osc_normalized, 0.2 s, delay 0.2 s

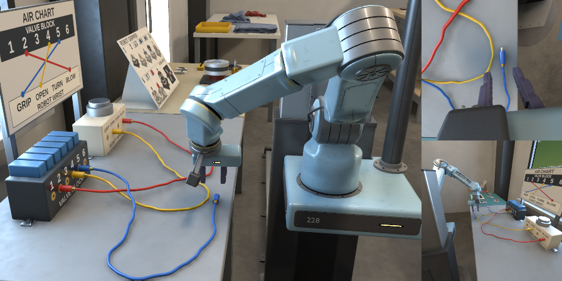R 221 -304 75, -32 -4 -95, -9 100 -1, 34. Camera 1095 -186 524, -92 -11 -38, -12 99 0

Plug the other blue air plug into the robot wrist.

[0.003, 0.006, -0.018, 0.001, -0.001, -0.018, 0.06]
